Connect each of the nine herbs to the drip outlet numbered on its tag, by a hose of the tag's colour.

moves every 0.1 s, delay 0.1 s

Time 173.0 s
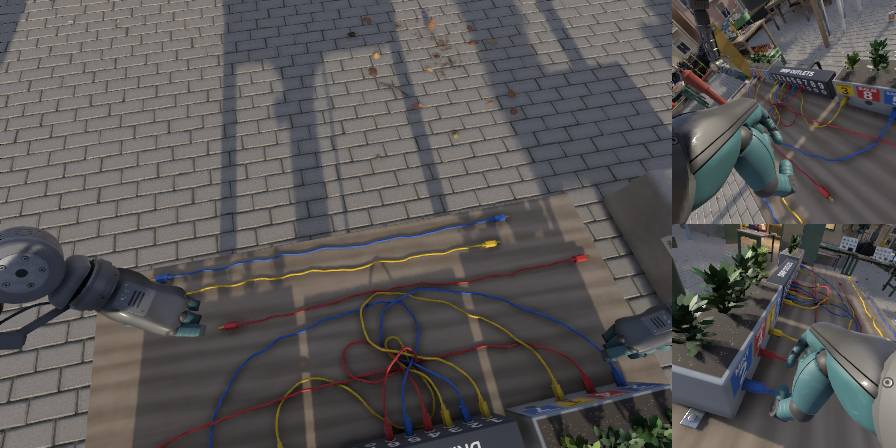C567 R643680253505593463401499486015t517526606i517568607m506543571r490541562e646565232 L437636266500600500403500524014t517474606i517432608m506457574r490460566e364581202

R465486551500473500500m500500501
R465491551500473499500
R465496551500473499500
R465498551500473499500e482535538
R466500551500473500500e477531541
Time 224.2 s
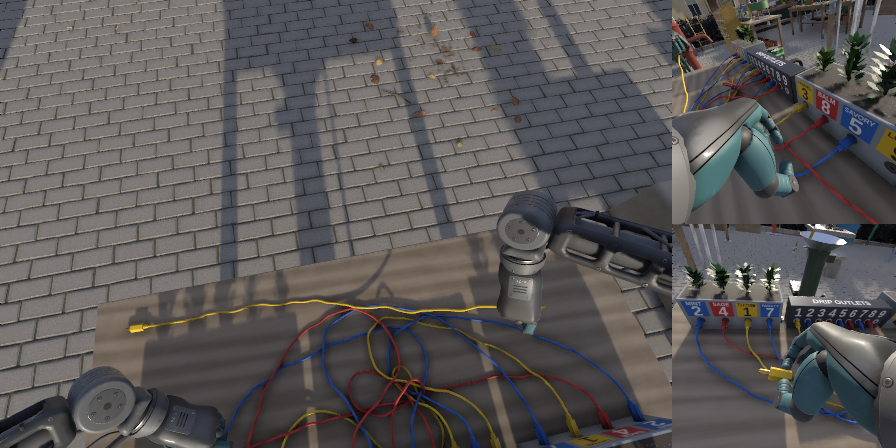C567 R587660271540592499473511404002t517534606i520558607m507545563r490543556e638585250 L439675218496593464401500512014t517474606i518432607m506456574r490460566e363581189

R441502466503520498500 L469498540499528500500
R437509469503519499500e482528519 L469500539500528500500
R436511471503518499500e478531521 L469501540500528501500
R437511472503518499500 L470503539500528501500
R437512471503518499500 L470505539500528501500
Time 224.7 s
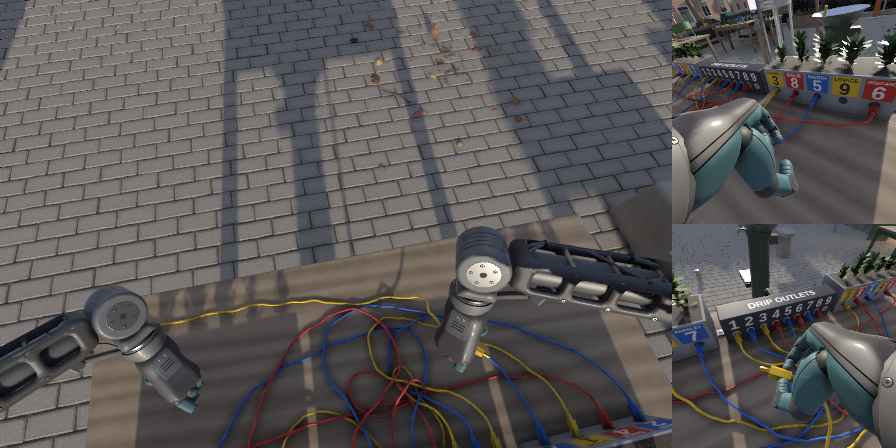C567 R557661254542590491444518419002t518534606i519558607m507545563r490544556e633594255 L423675239479593470418500558014t517474606i518432607m506456574r490460566e366589207

R441512471503517499500 L470510538500528501500
R446512472503516499500 L470515539500528501500
R454513475503515499500 L470520539500528501500
R460514476502514498500 L470522538500528501500e518508533
R467514477501513498500 L469523538500528501500
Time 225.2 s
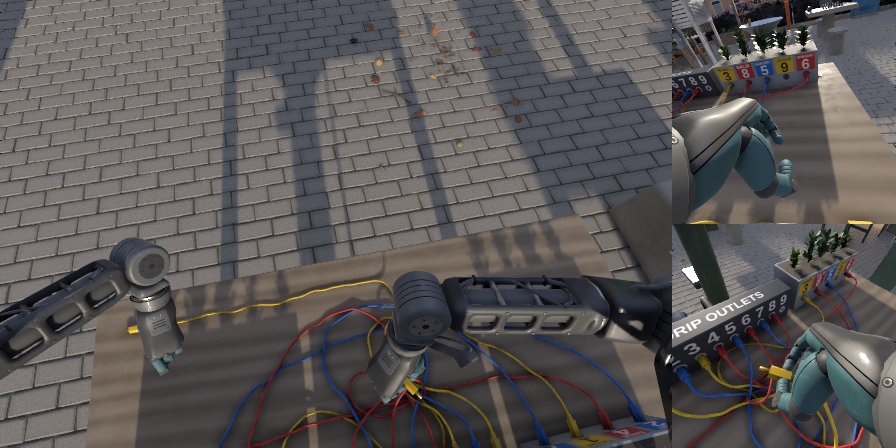C567 R529668240541590484424524439002t518534606i519558607m507545563r490544556e617613262 L407681260466593483455500589014t517474606i518432607m506456574r490460566e374596224

R472513479501511499500 L471522536500527501500
R477513481502510499500 L481515523500517501500
R478513481502510499500t503517490i503485492 L493507508501507501500
R478513481501510499500t502513493i501489495m500501499r500500499
R478513481501509499500t502509496i501493497
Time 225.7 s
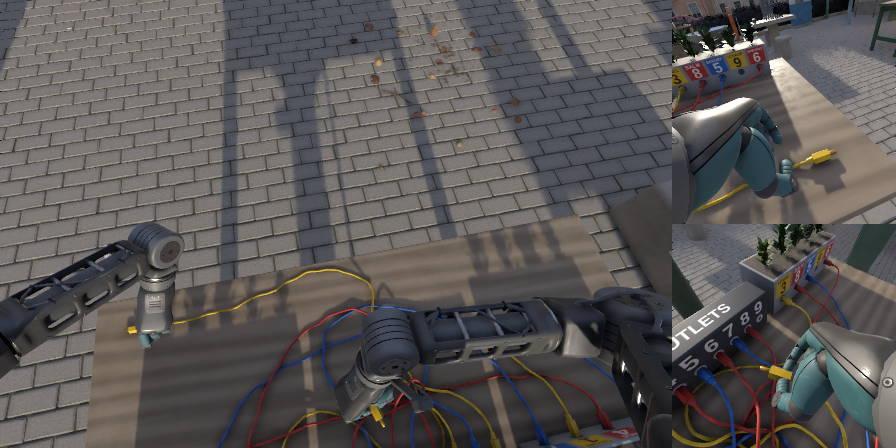C567 R516675229541589478415528456003t518534606i518558607m507545563r490544556e606624261 L397688272462592494484500599014t517474606i518432607m506456574r490460566e381599234

R479513482501509498500
R479513482501509498500
R479513482501509499500
R479513482501509499500
R480513482501510499500
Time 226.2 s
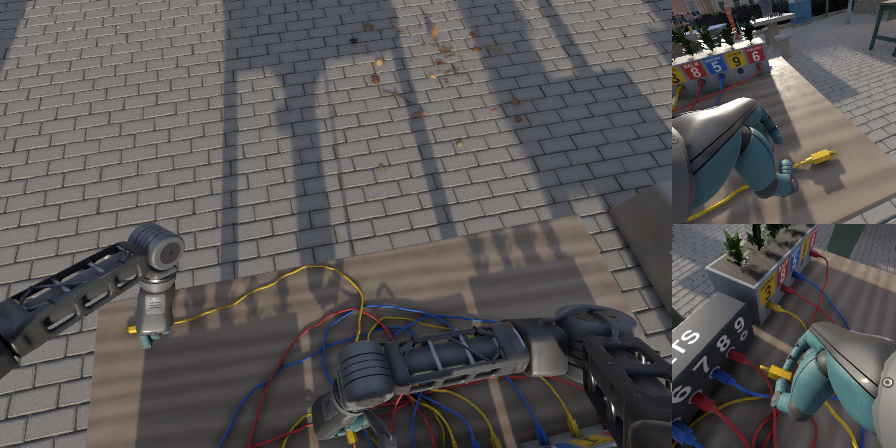C567 R505681220539588473410531470004t519533607i518558608m507546562r490543555e597633256 L397688272461592494484500599014t517474606i518432607m506456574r490460566e380599234

R480513481501509498500
R485516481501507499500
R491518482501505500500
R497513489
R499505496
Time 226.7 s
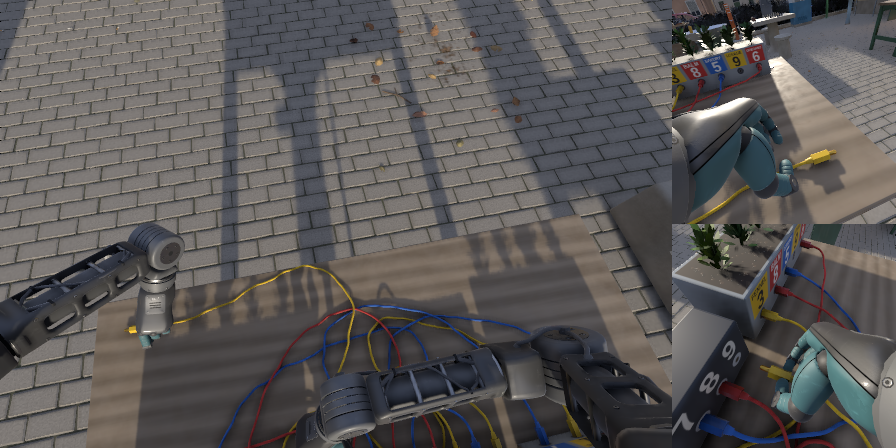C567 R497689210538587469408534482004t519533607i518558608m507546562r490543555e590639249 L397688272461592494484500599014t517474606i518432607m506456574r490460566e380599234

R499500500500500500500
R500500500
R501501498500499500500
R501505492499496500500
R501508484498494499500
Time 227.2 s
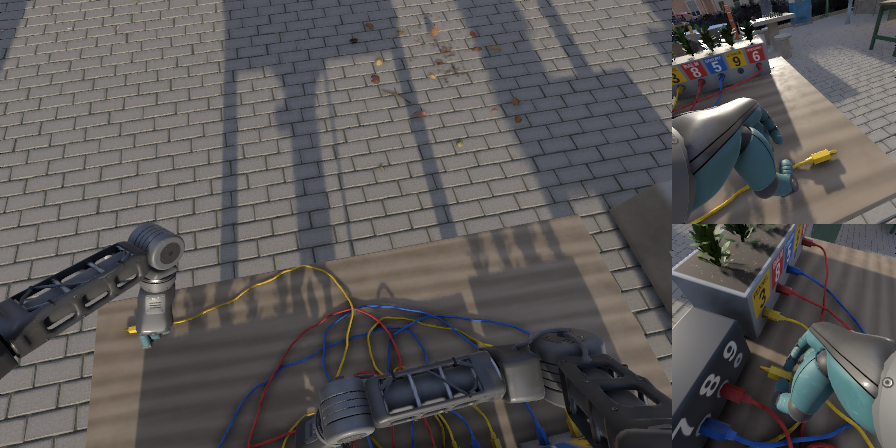C567 R497690210538587470408534481004t519533607i518558608m507546562r490543555e590640248 L397688272461592494484500599014t517474606i518432607m506456574r490460566e380599234

R502507481498494499500
R503504483
R503501487
R502500490
R501500491
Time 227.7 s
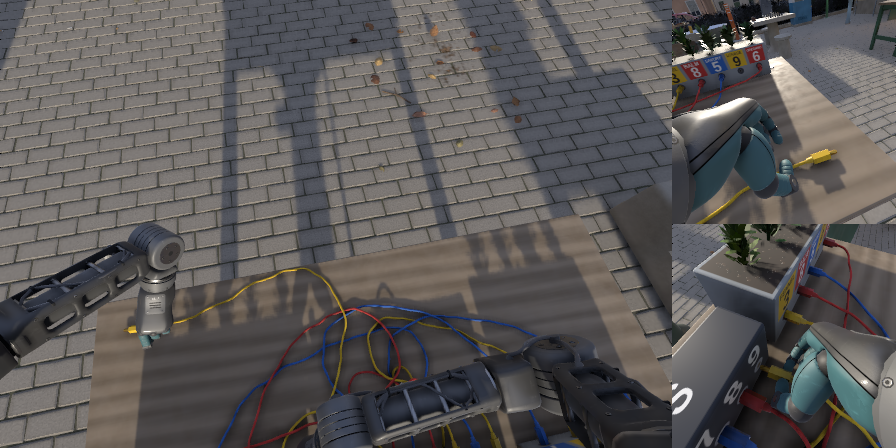C567 R499693202541586470409534475004t519533607i518558608m507546562r490543555e588641246 L397688272461592494484500599014t517474606i518432607m506456574r490460566e380599234

R501500492499500500500
hold
Rt501512494i502490496m500499501r500500501
R502500496t501513492i502489494
Rt502515491i503487493
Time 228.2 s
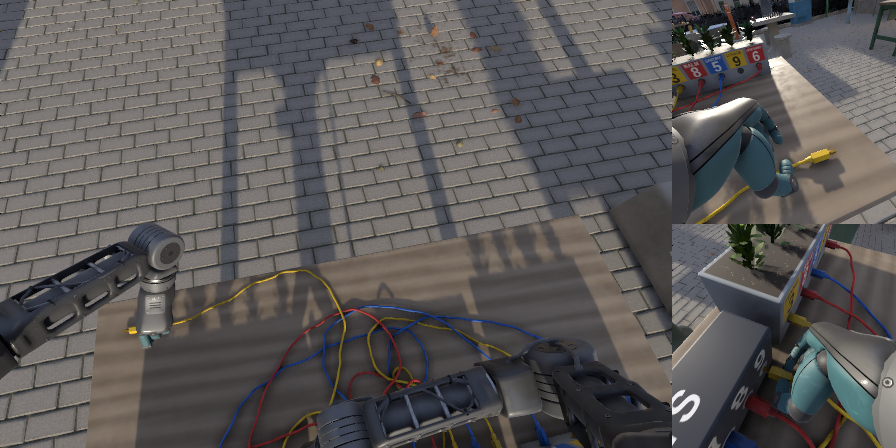C567 R499693200541586470409534475003t518533607i518558608m507545562r490543555e588642245 L397688272461592494484499599014t517474606i518432607m506456574r490460566e380599234

Rt503517490i503486492
Rt503518490i503484492
Rt503519488i504483490
R503500494500501500500t504525482i505477484
R505500492501504500500t504526481i506476483
R506500490501505500500t504526482
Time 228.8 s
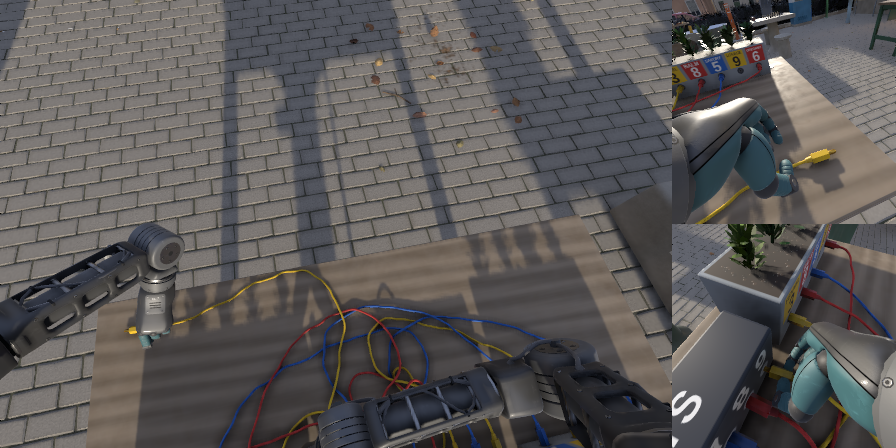C567 R499693199540586470409534476002t518535606i518558607m507545563r490544556e588642244 L397688272461592494484499599014t517474606i518432607m506456574r490460566e380599234

R506500487500504500500
R506500486500504500500
R507499482500506500500
R508499481500505500500
R508500481t505525483i506475481
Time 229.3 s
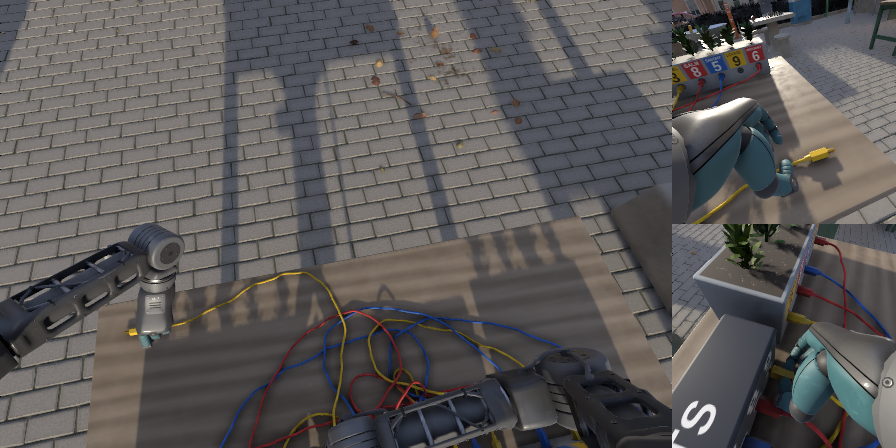C566 R500693197536588468407534487001t516536605i518559608m507545563r490544556e592642240 L397688273461592494484499599014t517474606i518432607m506456574r490460566e380599234

R508499482499500499500
R508498482498500499500
R507497481
R506498481498500500500
R505499480
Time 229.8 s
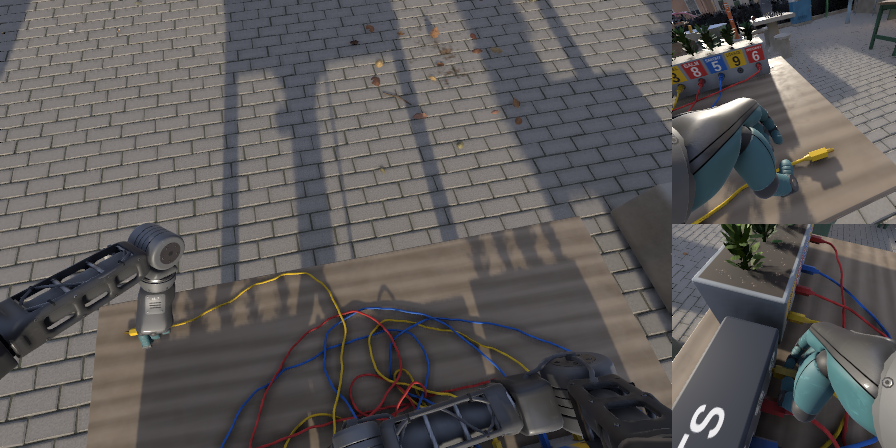C566 R501692197536587467407534490000t514538604i518560608m507545563r490544556e594642239 L397688273461592494484499599014t517474606i518432607m506456574r490460566e381599234

R505500480
hold
hold
hold
Rt508522486
R507500481499499499500
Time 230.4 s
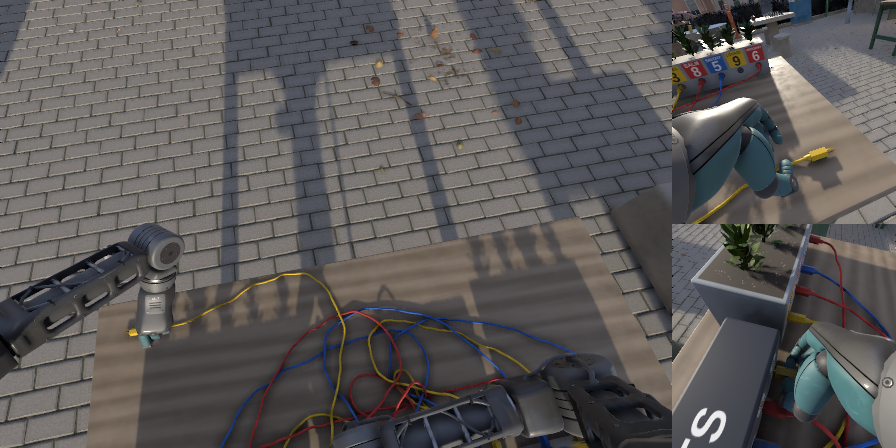C566 R500693196535588467406534491000t513538604i518560608m507545563r490544556e594642238 L397688273461592495484499599014t517474606i518432607m506456574r490460566e380599234

R509500479499500499500
R510499482499501500500
R510498482e506499498 L502501496
R509497482
R508497482
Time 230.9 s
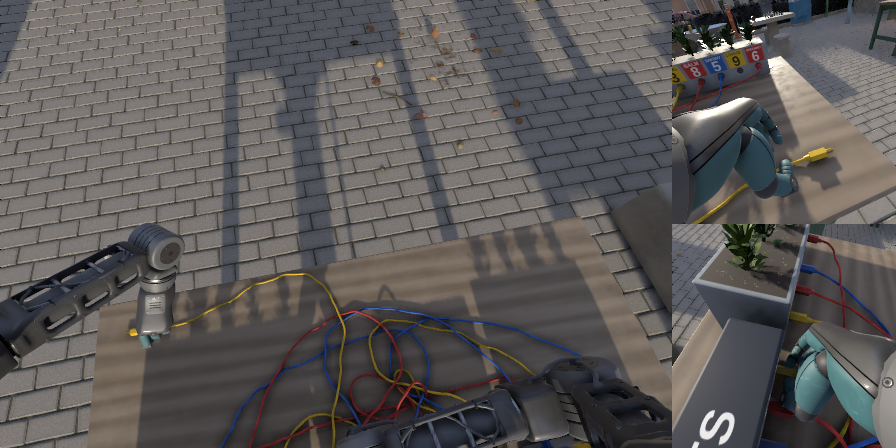C566 R501693195534588466406534494000t512539603i518561608m507545563r490543556e596641237 L397688273461592494484499599014t517474606i518432607m506456574r490460566e381599234

R506498482
R506499482
R506500482
hold
hold
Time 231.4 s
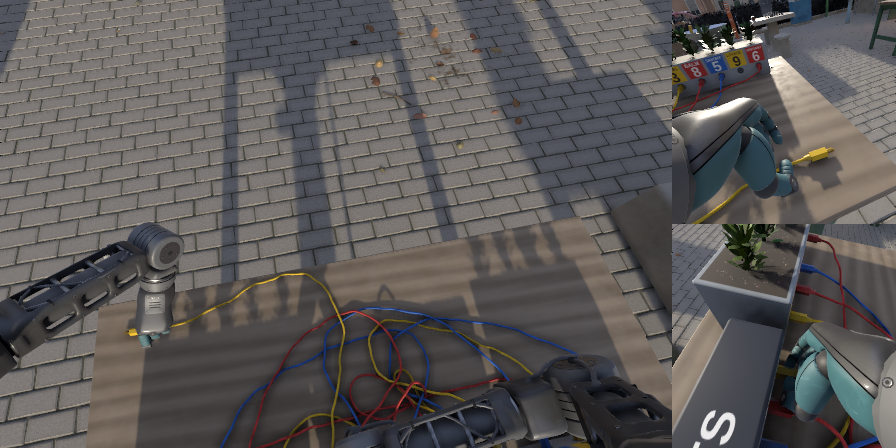C566 R501693195534588466406534494000t512539603i518561608m507545563r490544556e595642238 L397688273461592495484499599014t517474606i518432607m506456574r490460566e380599234

R503500494499499500500 L489509493499501499500
R500500505500500500500 L477516492
R499500506 L472520490
R500499505 L477520494500501500500
L485519498
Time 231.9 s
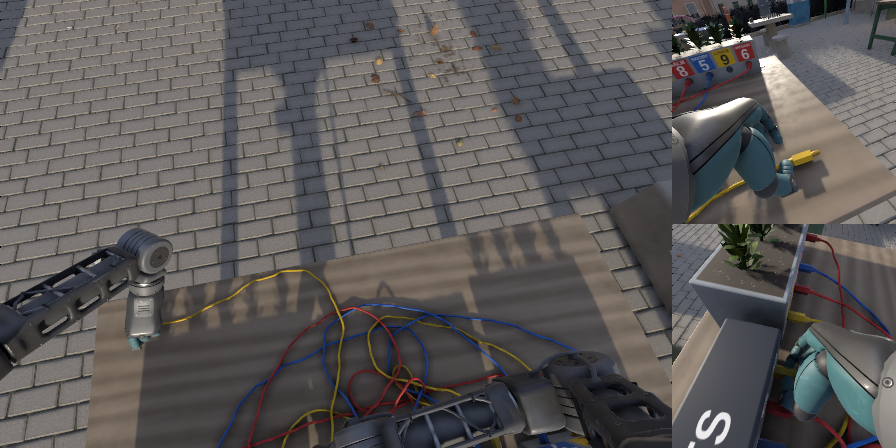C567 R501692197534587466406534494000t514539604i518561608m507545563r490544556e595641240 L388694270462592494485500599014t517474606i518432607m506456574r490460566e380599233

L493517499
L499513500
L500510501
hold
L500502501
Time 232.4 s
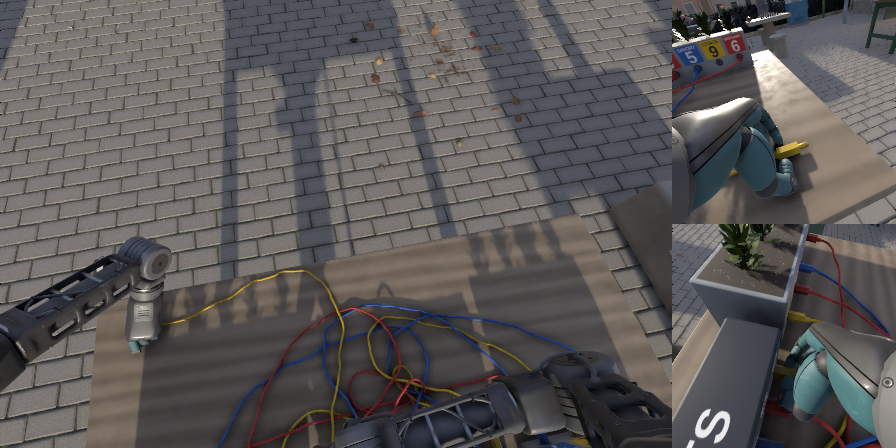C567 R501692197534588466406534493000t514539604i518561608m507545563r490544556e595641240 L385700270462592494486500599013t518472605i518432607m506456574r490460566e382603233

hold
Lt499502502
Rt504517489i504478487 Lt500497502i500505501
Rt501506497i501491497 L500501500t500497501
R500499502t500499500i500501500 L499500500t500497501i500505500
Rt500497501i500503499 Li501505500
R501500501t500496501i499505499 L501501500t500498501i501505500
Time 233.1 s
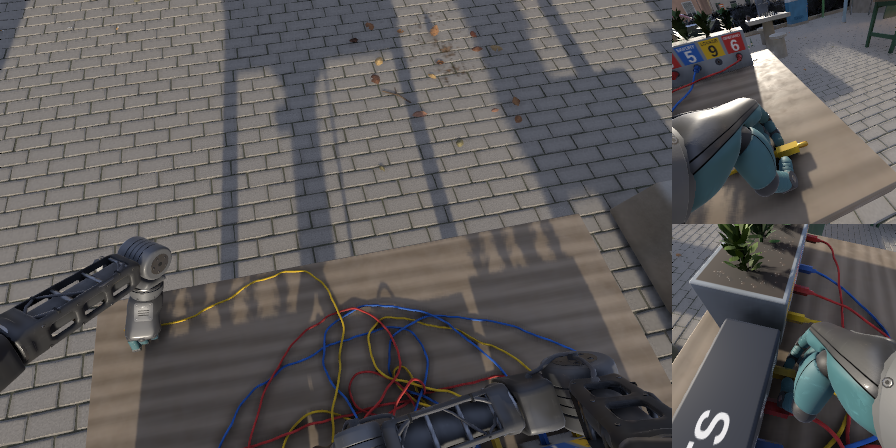C567 R501692197534588466406534494002t514536605i518562609m507545563r490543556e594641240 L385700270462592494486500599008t518470606i518437608m506456574r490460566e382603233

Rt502490502i499506499m500499505r500498504 Lt500498500i501505500
Ri499505499m500498507r500497506 Lt499499499i500503498
Rt503495501i500502500m500499507r500497507 Lt500492495i501509494m500500497r500500498
Rt502498500i500499500m499500506r500499505 Lt501485492i503514490r500500497
Rr500500504 Li503513492m500500497r500500497
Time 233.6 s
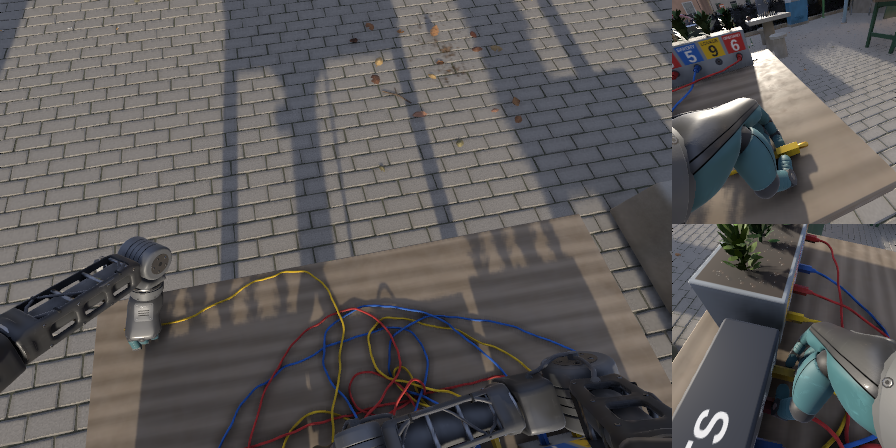C567 R501692197534588466406534494014t516527607i517569608m507543570r490540563e595641240 L385701270462592494486500599003t518467605i518442606m506456572r490460565e382603233

Rt501498499m500501503 Lt501489496i502510497m500500497r500500497
Rt500499500 Lt500493498i501506499m500500497r500500497
R500499500 L500498499t500493497i501507498m500500497r500500497
R498492503t500501500m500500501 L502488499500499500500t500491495i501510495m500500497r500500497
R494484508m500500501 L506476496500497500500t501491495i502509496m500500497r500499497e490486495
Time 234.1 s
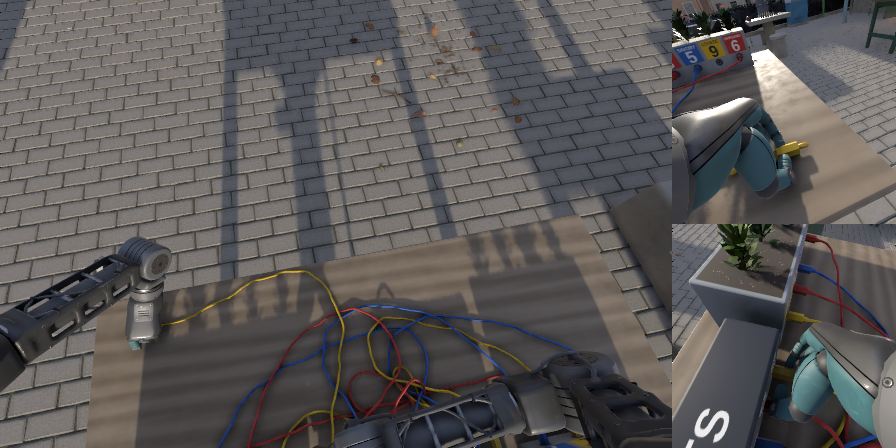C567 R501692197534588466406534494015t517526607i517567608m506544574r490540566e595641240 L385700270462592494486500599003t518467606i518442607m506456568r490460560e382603233

R492475515500499500500 L512463485500488500500t501493496i501507497m500500497
R494471524501498501500 L517457470500478500500m500500497r500499498
R504471536502495503500 L521457460500472500500t501491495i501509496m500499498r500499499
R514474548503493504500 L522461457499471500500t501489494i502511495r500499499
R520476556504492505500 L523468457499470500500t501487493i502512494m500499499r500499499
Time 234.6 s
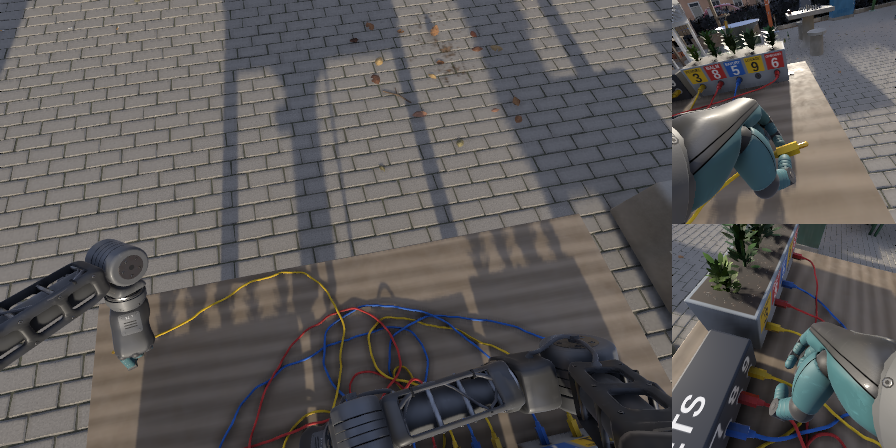C567 R500679209533589470406532490014t517526606i517567608m506544575r490540566e594639246 L393681257465592484456499590003t518467606i518442607m506456563r490458556e372594222

R521477557505491505500 L523477458499470500500t502486492i503513493
R522477555505490506500 L522487456499470500500t502484490i503515491
R524476555504490506500 L522495456500470500500t502483490
R527475554504490506500 L522500456500470500500t502482489i503517490
R528474552504490506500 L521503457500470499500i503517491
